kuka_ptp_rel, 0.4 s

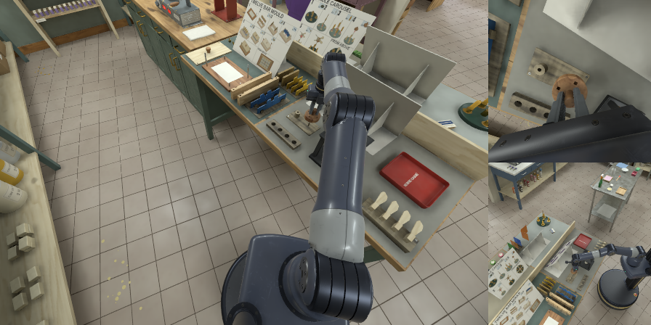R joints 0 76 20 0 84 -3, 738 4 960, 0 1 -100, 6 -100 -1, 18. Torso joints 578. Base. Camera 11 168 1590, 53 11 -84, 21 -98 0

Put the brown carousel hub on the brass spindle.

PTP_REL {A1 0.79, A2 -5.75, A3 -1.06, A4 -0.02, A5 6.72, A6 4.75}
GRIP(0.1)
